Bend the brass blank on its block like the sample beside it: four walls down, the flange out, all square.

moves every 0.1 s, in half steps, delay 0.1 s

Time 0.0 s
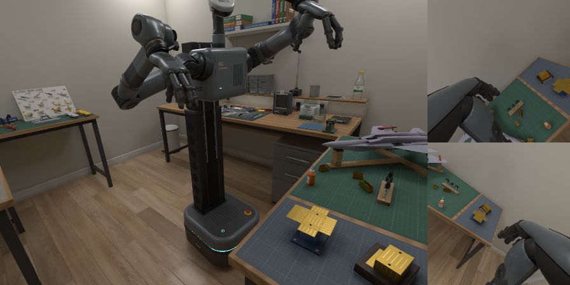C521 R473525403500600499566499425096t517487622i529606624m506607625r482607621e407531474 L578493433500600500434500575096t517513622i529394623m506393625r482393621e604469528

hold
B505500500
B517500500
B532500500
B545500500
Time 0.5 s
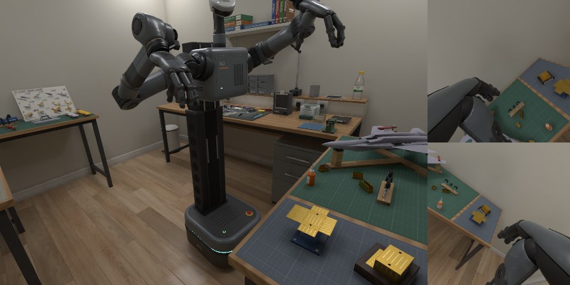C521 R476524400501600499566498425096t517487622i529606624m506607625r482607621e411531469 L581492429500600499434501575096t517513622i529394623m506393625r482393621e608469523

B553500500
B556500500
B553500500
B544500499
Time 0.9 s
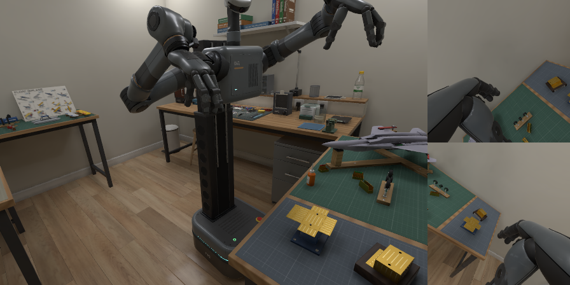C521 R493525380500600499566500425096t517487622i529606623m506607625r482607621e427531452 L598494410500600500434500575096t517513622i529394623m506393625r482393621e623469506

B530500499
B514500499
hold
hold
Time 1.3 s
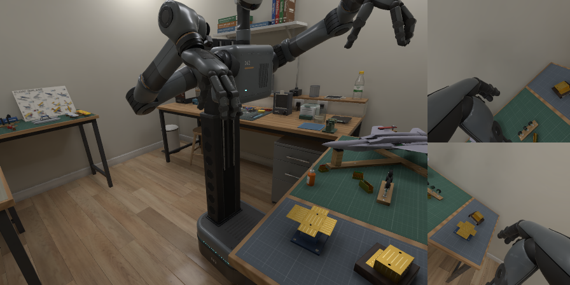C521 R498525374500600500566500425096t517487622i529606623m506607625r482607621e432530446 L603494404500600500434499576096t517513622i529394623m506393625r482393621e629469499

hold
hold
hold
hold
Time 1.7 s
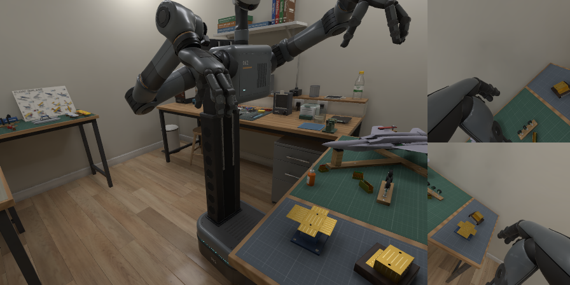C521 R497525375500600499566499425096t517487622i529606623m506607625r482607621e432531446 L602493405500600500435500576096t517513622i529394623m506393625r482393621e629469499

hold
hold
hold
Rr500495501
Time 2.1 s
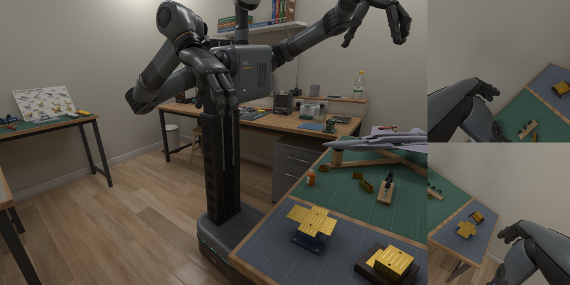C521 R498525375500600499566499425096t517487622i529606623m506607625r482607621e432531446 L602493405500600500434500576096t517513622i529394623m506393625r482393621e629469499

Rr502473499
Rr505441478
Rr504442453
Rr502467449
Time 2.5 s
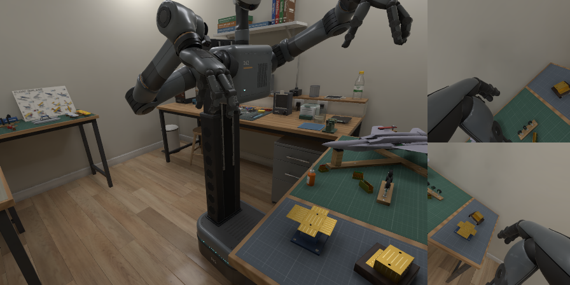C521 R498525375500600499566499425096t517487622i529606623m506607625r487548599e432531446 L603493405500600500434500576096t517513622i529394623m506393625r482393621e629469499

Rr500492468
Rr500499491
Rr500500497
R506504499t500504501i500496501m500496500
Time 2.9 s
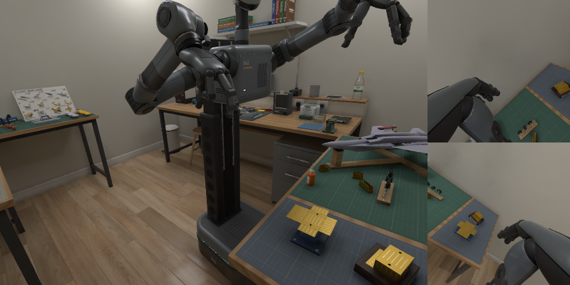C521 R498525375500600499566499425096t517487622i529606623m506607625r487540568e432531446 L603493404500600500434500576096t517513622i529394623m506393625r482393621e629469499

R518514498497500496500t500510502i499491501m500490500
R530524498495498495500t500510501i499489501m500488500
R536532497493498495500t500512501i499488500m500488500
R542538494493498493500t500512500i499489500m500488500
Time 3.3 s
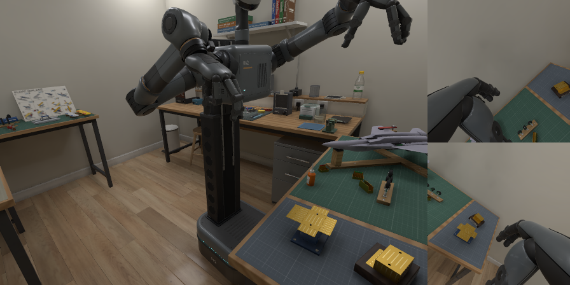C521 R503529374503600496567495426078t517499624i528593625m506594625r487540567e432532447 L603493404500600500434500576096t517513622i529394623m506393625r482393621e629469499

R548544495492498491500t500511500i499489500m500488500
R550548494492498489500t500511500i499489500m500488500
R552552494490496490500t500512500i499489500m500488500
R553558491490496490500t500511500i499488500m500488500
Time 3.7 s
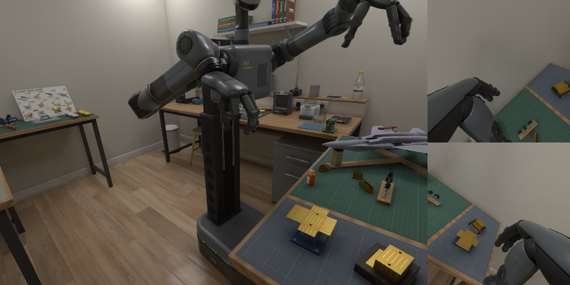C521 R513538373509599491567488427053t517511624i527581625m506581625r487540567e433535448 L603493404500600500434500576096t517513622i529394623m506393625r482393621e629469499

R553562491487496488500t500509500i499493500m500490500
R553564491487498488500t500508500i499494500m500495500
R551566492487498488500t500499500i500498500m500499500
R549568490489496488500t500499500i500497500m500499500r500500499
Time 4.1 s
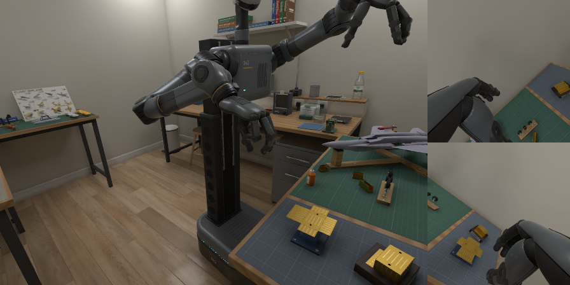C521 R525552370516597483568477430032t517522624i526571625m506570625r487540567e435541450 L603493404500600500434500576096t517513622i529394623m506393625r482393621e629469499

R545570491489496488500t500503500r500499500
R541568492487496488500t500503500r500500499
R537566493487496488500m500499500r500500501
R533564493489496488500t500502500
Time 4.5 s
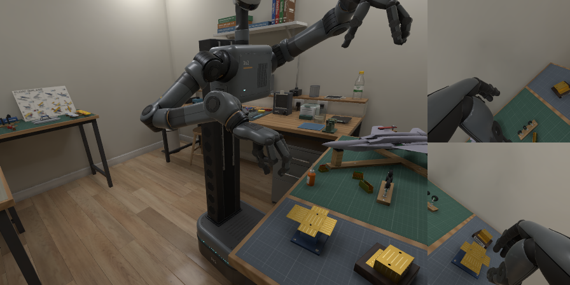C521 R535568367526593475567464435029t517523624i525568625m506569625r487540566e441552454 L603493404500600500434500576096t517513622i529394623m506393625r482393621e629469499

R529562494490498490500
R525558493490498490500
R521552494492498491500
R517546495493498493500
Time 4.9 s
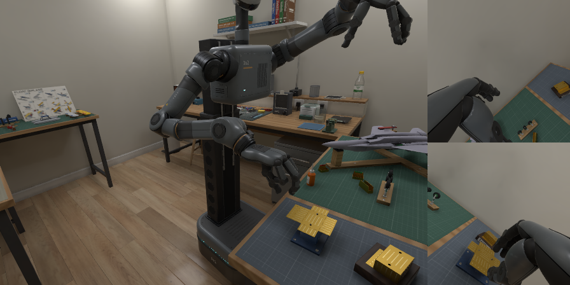C521 R541580366533590470565456439027t517525624i525568625m506569625r487540567e446558458 L603493404500600500434500576096t517513622i529394623m506393625r482393621e629469499

R511538496493498495500
R508530498495498495500
R506518499
R504510499
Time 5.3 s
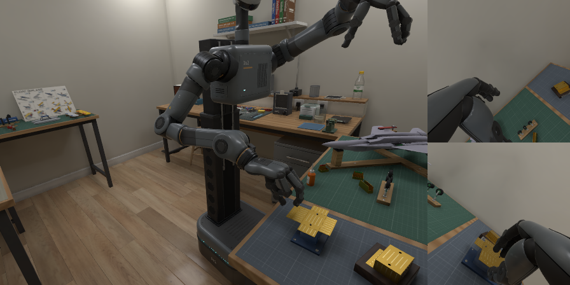C521 R543588365537587467565451442027t517525624i525568625m506569625r487540567e450562460 L603493404500600500434500576096t517513622i529394623m506393625r482393621e629469499

R502506498500500498500
hold
hold
hold
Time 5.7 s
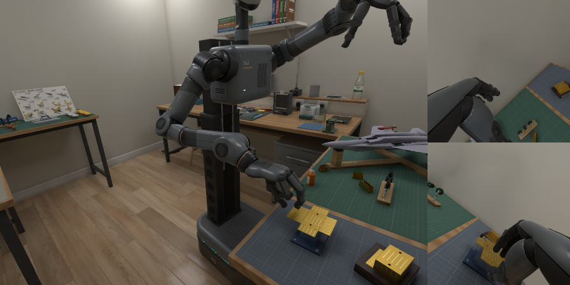C521 R544588365537587467564450442027t517525624i525568625m506569625r487540567e450562460 L603493404500600500434500576096t517513622i529394623m506393625r482393621e629469499

hold
R501510496498500500500
R504520489498502498500
R507522486497502496500
R512516487497500496500
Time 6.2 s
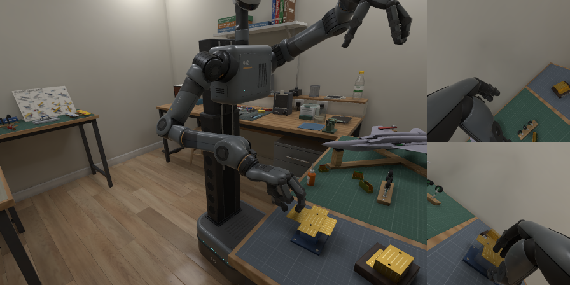C521 R544592363538586465563448442027t517525624i525568625m506569625r487540567e452564460 L603493404500600500434500576096t517513622i529394623m506393625r482393621e629469499

R514508487500500500500
R514500487505500505500
R512500489513500516500
R511498492521500524500
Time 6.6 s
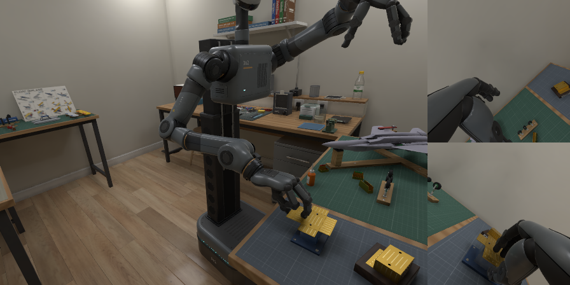C521 R547593360536587467564451441027t517525624i525568625m506569625r487540567e454564458 L603493405500600500434500576096t517513622i529394623m506393625r482393621e629469499

R509496492526500529500
R507498493529500531500
R507500495528500529500t500502499
R503502495526500527500
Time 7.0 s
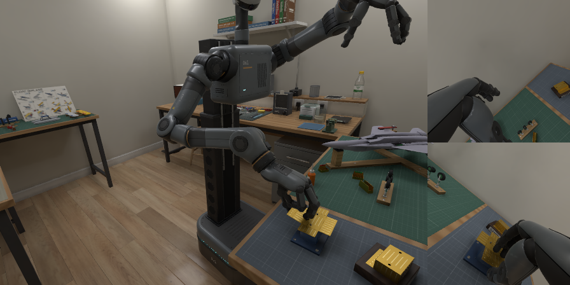C521 R548591359515598486572480434028t517523624i525568625m506568624r487540567e457559441 L602493405500600500434500576096t517513622i529394623m506393625r482393621e629469499

R502504498516500517500m500501501
hold
Rt500503500
Rm500502501
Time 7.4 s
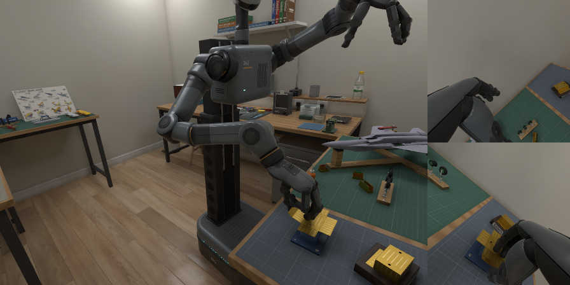C521 R548590359508599493573489433028t517524624i525569625m506568624r487540567e459556436 L603493405500600500434500576096t517513622i529394623m506393625r482393621e629469499

R500508500505500503500
R504504497513500514500t500503499
R505500497521498524500
R507500495526498529500
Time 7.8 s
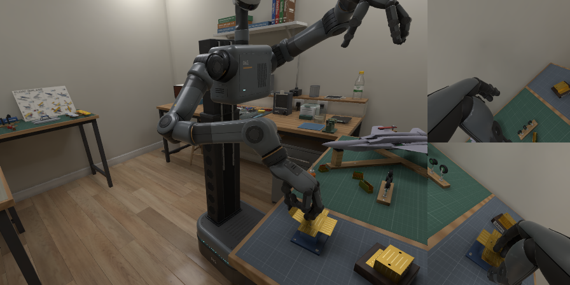C521 R548590359499600500574501432028t517525623i526569625m506569625r487540567e462554431 L602493405500600500434500576096t517513622i529394623m506393625r482393621e629469499

R509500492526500527500i500499499
R509502492521500524500
R509502492516500519500m500501500
R509502492511500514500
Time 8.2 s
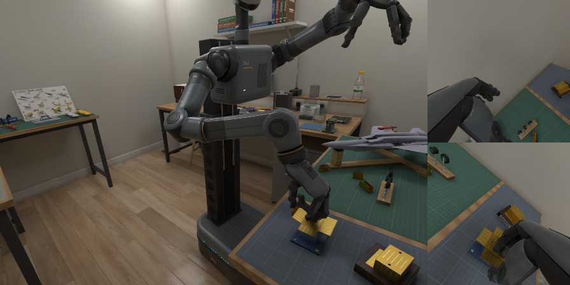C521 R550589358484598515572522434026t517525623i525568624m506568625r487540567e469550423 L603493405500600500434500576096t517513622i529394623m506393625r482393621e629469499

R507502493507500507500
R505502495i500501501
hold
Rt500503500i500502501
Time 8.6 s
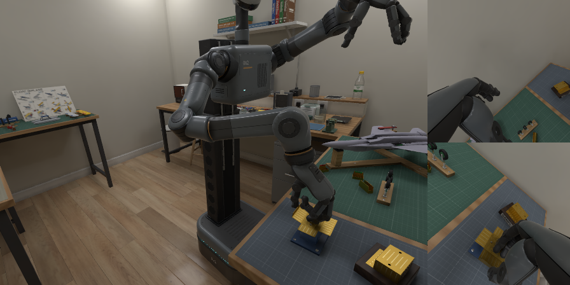C521 R550589358479596519570528435026t517525623i525566624m506568624r487540567e474549419 L603493405500600500434500576096t517513622i529394623m506393625r482393621e629469499

Ri500503501m500502501
Ri500504501
R504502497500500500500
Ri500504501
R504504497i500504501
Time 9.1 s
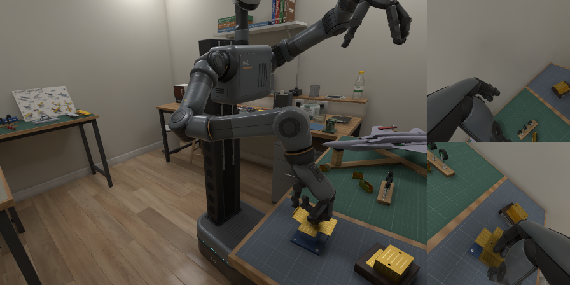C521 R550588357479596519570529435026t517525624i525567624m506569625r487540567e474549419 L602493405500600500434500576096t517513622i529394623m506393625r482393621e629469499

R504504497i500505501
hold
hold
Ri501506501
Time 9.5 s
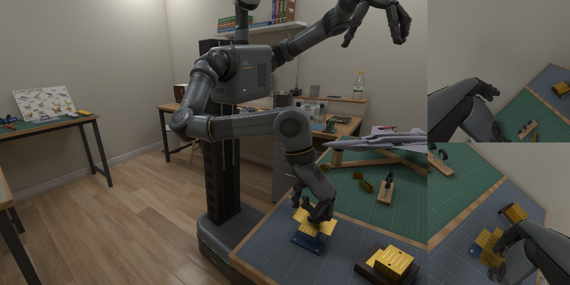C521 R551588357479596519570529435026t517525624i525567624m506569625r487540567e474549419 L602493405500600500434500576096t517513622i529394623m506393625r482393621e629469499

hold
R504504497
Rm500501500
Ri501506501
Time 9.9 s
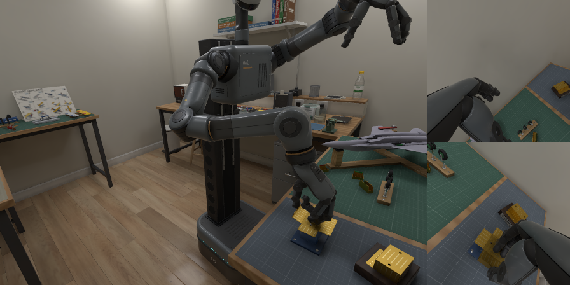C521 R551588357479596519570529435027t517525624i525568624m506569625r487540567e474549419 L602493405500600500434500576096t517513622i529394623m506393625r482393621e629469499

hold
hold
R498504502t500497500i501512501m500505500
R495504505t500491499i502518500m500509499
R495498507497500496500t500490500i502519500m500507500
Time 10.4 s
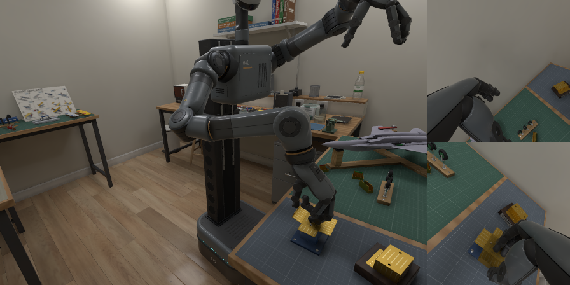C521 R550588358479596519570528435035t517522624i526572625m506574625r487540567e473549419 L603493405500600500434500576096t517513622i529394623m506393625r482393621e629469499

R499494504495500493500t500493500i502517500m500504500
R502490500489500488500
R507486495485500485500i500503500
R514484489484500483500i499492500
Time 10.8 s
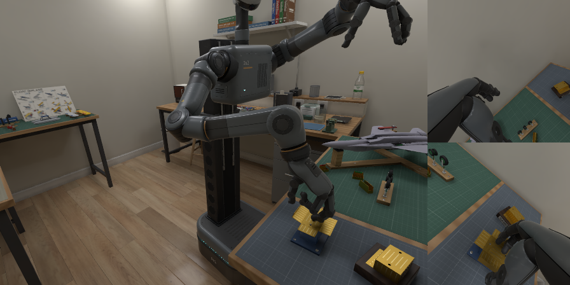C521 R551586357487598512572518433052t517515624i527589625m506578625r487540567e469550422 L603493404500600500434500576096t517513622i529394623m506393625r482393621e629469499

R519488484487500484500i499490500
R521496482490500490500i499492500
R519506482493500493500
R512516489i500498500
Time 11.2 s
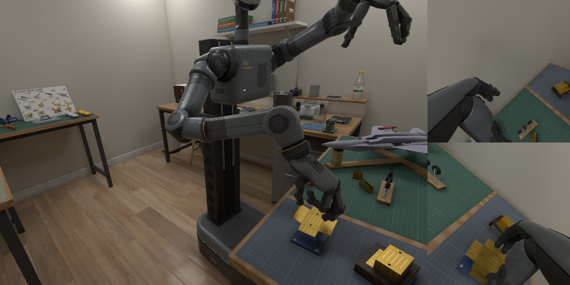C521 R555585354494600504573507432047t517515624i526579625m506578625r487540567e470551423 L603493405500600500434500576096t517513622i529394623m506393625r482393621e629469499

R505520497i500499500
R500520502497500496500
R496520503
R495518505497500496500
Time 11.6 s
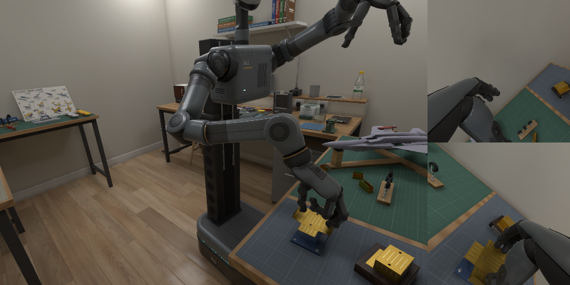C521 R556589353497600502574504432046t517515624i526578625m506578625r487540567e470553424 L603493405500600500434500576096t517513622i529394623m506393625r482393621e629469499

R496518503497500496500
R496522503497500496500
R498524502497500496500t500503500i500497500m500498500
R498522502t500505500i500495500m500495500
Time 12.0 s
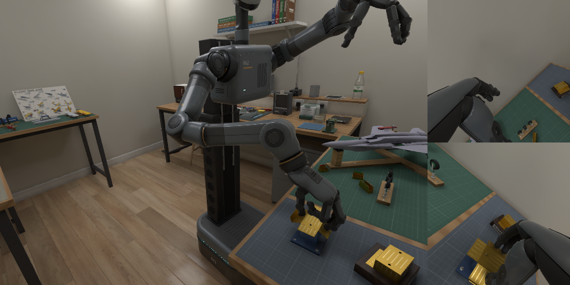C521 R555592353500600500574500432046t517515623i526578625m506578624r487540567e469554426 L603493405500600500434500576096t517513622i529394623m506393625r482393621e629469499

R498522502t501500500m500500501
Rt501505500i500498500m500499500r500500499
Rt501507499m500499499r500500498
Rt500510499i500497500m500496499r500500497
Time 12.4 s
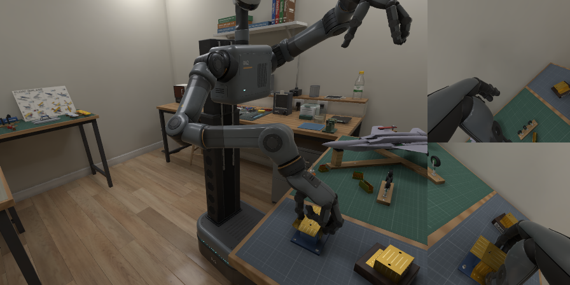C521 R555594353500600500574500432042t517517623i526575625m506576624r487540566e469555427 L603493404500600500434500576096t517513622i529394623m506393625r482393621e629469499

R500504500t500509499i500496499m500496499r500500497
Rt500509499i500494499m500495499r500500497
Rt500509499i500494499m500495499
Rt501510498i500494499r500501498
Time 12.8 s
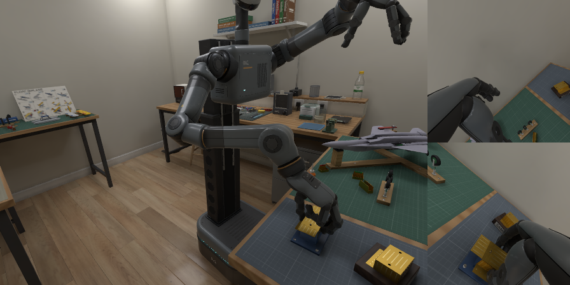C521 R555595353500600500574500432036t516520623i526573624m506573624r487540562e469555427 L603493405500600500434500576096t517513622i529394623m506393625r482393621e629469499

Rt501512498m500495499
R500502500t501513498i500494499m500495499r500501498
Rt501514498i500493499m500494499
Rt501515497i499492499
Rt501516497m500493499r500500499
Rt501508499i500496499m500496499
Rt501500500i500500499m500500499r500500501
Rt500499500i500501500m500501500r500500501
Rt500499500i500502500m500502500
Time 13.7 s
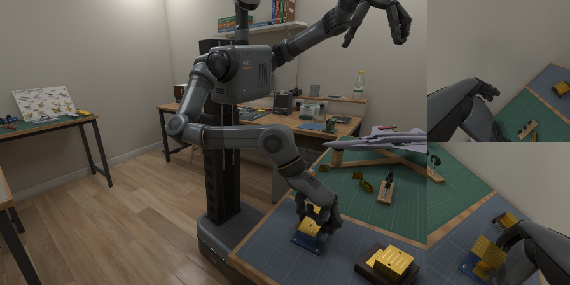C521 R555595353500600500574500432037t517519623i526573624m506573624r487541560e469555427 L603493405500600500434500576096t517513622i529394623m506393625r482393621e629469499

Rt500498500i500502500m500503500
Ri500502500
Rm500501500
Rt500499500r500500501
R500494500t500495500i501505500m500505500r500499503
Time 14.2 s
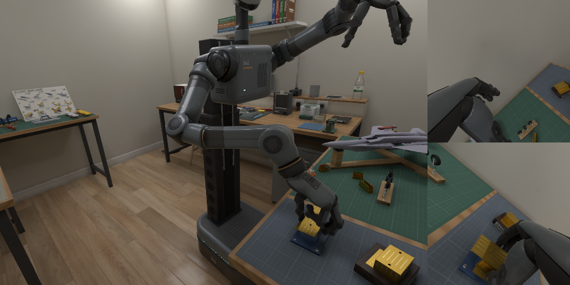C521 R555595353500600500574500432042t517517623i526576624m506576624r487542561e469555427 L603493404500600500434500576096t517513622i529394623m506393625r482393621e629469499

R500484500t500489500i501511500m500511500r500499504
R500474500t500484500i501516500m500516500r500499504
R500470500
R500472500r500500502
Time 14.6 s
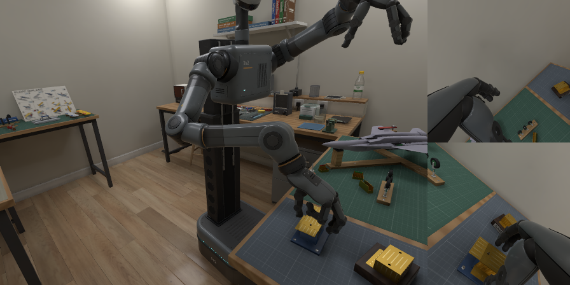C521 R555591353500600500574500432068t517505624i527589625m506589624r487540565e469554426 L603493404500600500434500576096t517513622i529394623m506393625r482393621e629469499

R500476500i500502500
R500484500500478500500
R500494500500438502500
R498500498500406502500
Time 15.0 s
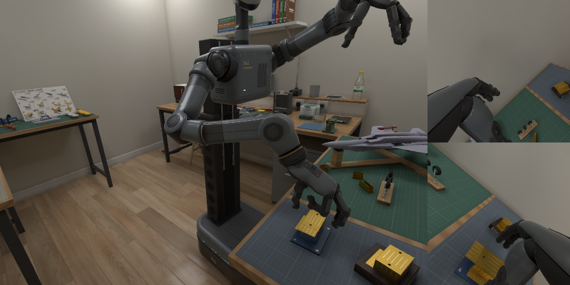C521 R555587354500600500582500442076t516500623i528593624m506593624r487540567e467550423 L603493405500600500434500576096t517513622i529394623m506393625r482393621e629469499

R498500498502394500500
R500500498502392498500
R502498498502390498500
R502498500502390500500
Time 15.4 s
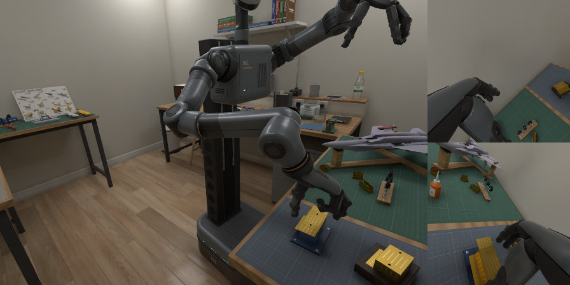C521 R555587353500600499599501516076t516500623i528593624m506593624r487540567e477541412 L602493404500600500434500576096t517513622i529394623m506393625r482393621e629469499

R502498500502394500500
R500500500500420500500
R498506502500460502500
R496514503
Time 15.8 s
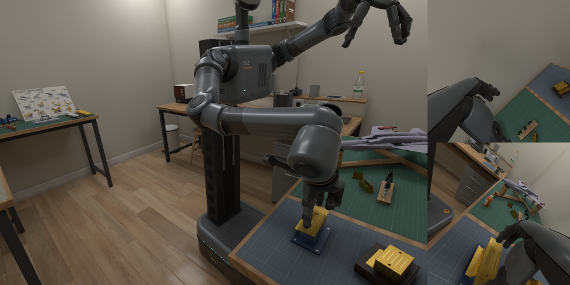C521 R556587353501600500571500570076t516500623i528593624m506593624r487540567e492535407 L603493404500600500434500576096t517513622i529394623m506393625r482393621e629469499

R498518502
R498518500
R500518500
R500520500t500506500i499494500m500494500
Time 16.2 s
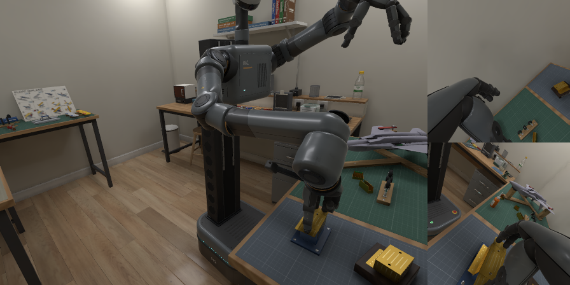C521 R555590353500600500567500574076t516500623i528593624m506593624r487540567e495536406 L602493405500600500434500576096t517513622i529394623m506393625r482393621e629469499

R500518500
R500516500t500506500i500499500m500500501 L500500500
R500512500t501507501i500497501m500498501r500500499
R500510498r500500498
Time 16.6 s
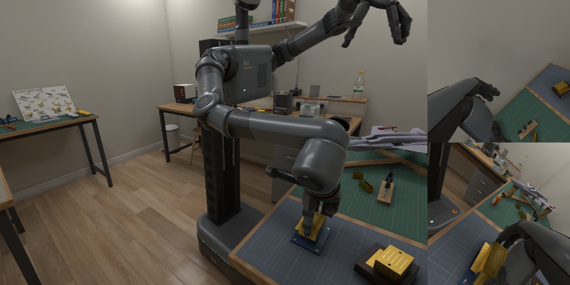C521 R555594353500600500568500574069t516504623i527590624m506590624r487540567e496536407 L603493405500600500434500576096t517513622i529394623m506393625r482393621e629469499

R500508500t501506500i500494500m500494499r500500497
R500506500t500506500i500494500m500494499
Rt500507500i500494500r500500498
Rt500509500i500493500m500494500r500501498
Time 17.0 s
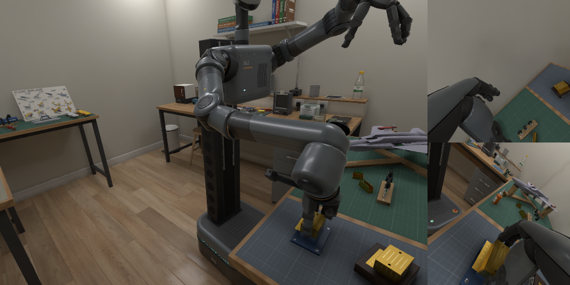C521 R555595353500600500568500574061t517509624i527586625m506587624r487540564e497537407 L603493405500600500434500576096t517513622i529394623m506393625r482393621e629469499

Rt500510500m500493500
Rt500511499i500492499r500500498
Rt500512499i500492500m500493499
Rt500513499m500492499r500500499
Rt500514499i500491500r500501499
Rt500515499m500491499
Rt500516499i500490500r500500499
Rt500513499i500492500m500493499r500500499
Rt500504500i500497500m500498500r500499500
Rt500499500i500501500m500501500r500500501
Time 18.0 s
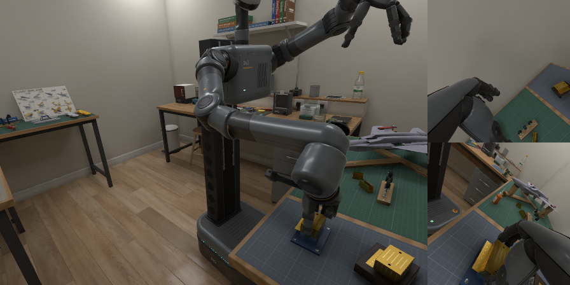C521 R555595353500600500568500574062t516509624i527587625m506587624r487541560e496537407 L603493405500600500434500576096t517513622i529394623m506393625r482393621e629469499

Rt500499500i500501500m500501500
Rt500498500i500502500m500502500
Rt500497500i500502500m500502500
Ri500502500m500502500
hold
R500498502t500496500i500503500m500503500r500500501
R500490502t500491500i501508500m500508500r500499503
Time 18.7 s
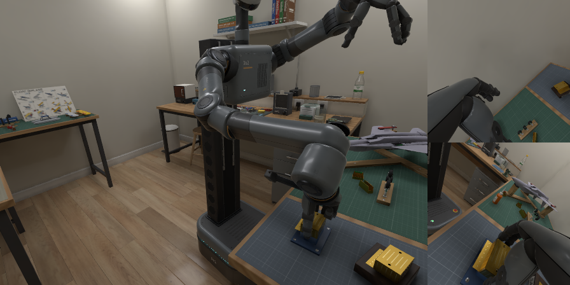C521 R555595353500600500568500574067t516506624i527590625m506590624r487541561e496537407 L603493404500600500434500576096t517513622i529394623m506393625r482393621e629469499

R500478500t500487499i501510500m500512500r500499504
R500458500i501506500r500499504
R500440500i500505500
R496422501r500500502
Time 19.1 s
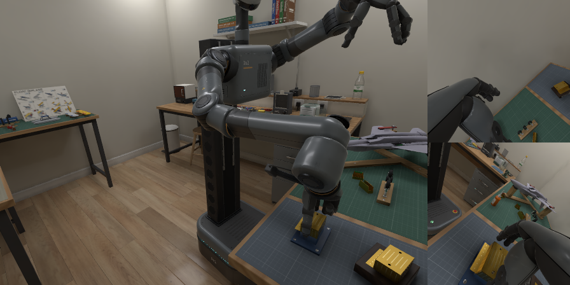C521 R555591353500600500568500574089t516494623i528599625m506601625r487540565e495536407 L603493404500600500434500576096t517513622i529394623m506393625r482393621e629469499

R491406504
R483404507
R475414509
R471436508
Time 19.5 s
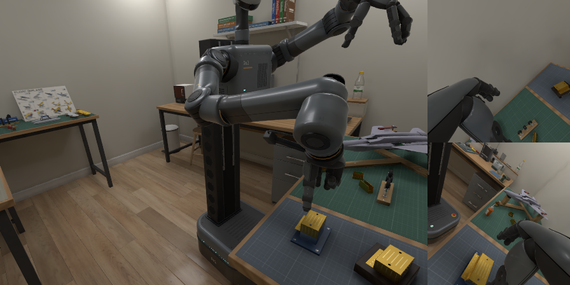C521 R552569354500600499568501574093t516492623i529602625m506602624r487540567e488530405 L603493405500600500434500576096t517513622i529394623m506393625r482393621e629469499

R473458507e467480498
R485480505e477482498
R494494501
R500500500
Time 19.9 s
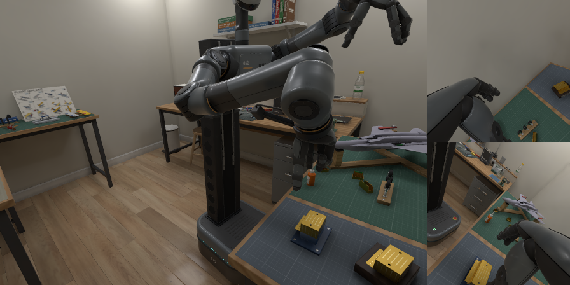C521 R548562356500600499568501574093t516492623i529602625m506602624r487540567e483527405 L603493405500600500434500576096t517513622i529394623m506393625r482393621e629469499

hold
hold
hold
hold
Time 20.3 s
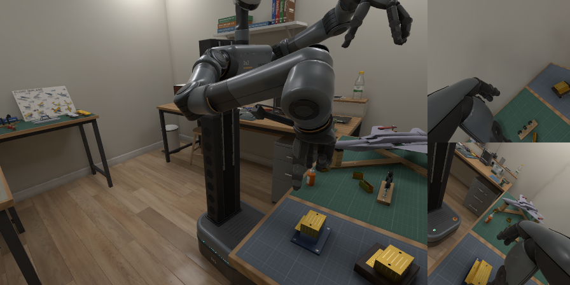C521 R548562356500600500568500574093t516492623i529602625m506602624r487540567e483527405 L603493404500600500434500576096t517513622i529394623m506393625r482393621e629469499

hold
hold
hold
hold
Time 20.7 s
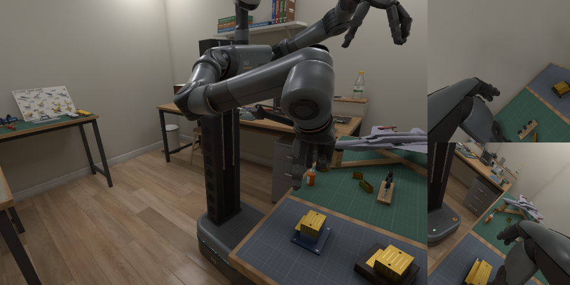C521 R548562356500600500567500574093t516492623i529602625m506602624r487540567e483527405 L603493405500600500434500576096t517513622i529394623m506393625r482393621e629469499

hold
hold
hold
hold
